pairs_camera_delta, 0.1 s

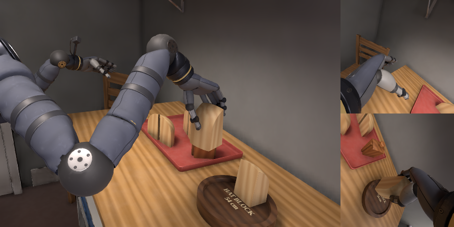R 91 21 750, 25 96 8, 68 -24 70, 44, tips 16 18 124, 21 77 125, 4 76 125, -12 75 121, -27 73 109. L -263 -188 1265, 86 46 23, -3 49 -87, 96, tips 15 12 123, 21 -106 124, 4 -106 125, -13 -107 122, -28 -104 102. Base. Camera 502, 4 -93 -35

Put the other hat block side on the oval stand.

R: position x=+18 y=+19 z=-45 rotation rx=-0.6 ry=+9.3 rz=+3.2 grip=-15 thumb thumb_x=+0 thumb_y=+36 thumb_z=-12 index index_x=+0 index_y=-22 index_z=-5 middle middle_x=+0 middle_y=-12 middle_z=-3 ring ring_x=+0 ring_y=-5 ring_z=-1 little little_x=+0 little_y=-1 little_z=+0 | L: position x=+0 y=+0 z=+0 | base forward=+0 left=+0 turn_left=+0.0
